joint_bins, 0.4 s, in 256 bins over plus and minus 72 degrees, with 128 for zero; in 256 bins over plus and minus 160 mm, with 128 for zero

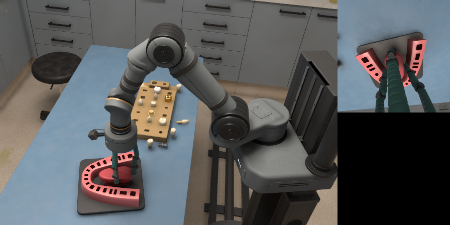R joints -25 38 35 122 -5 26 127, 514 -6 915, 1 1 -100, -52 86 0, 65. Torso joints 819. Base. Camera 505 818 1869, -13 -76 -64, -99 12 5

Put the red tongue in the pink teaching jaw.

128 128 128 128 128 128 129 151 128 128 128 128
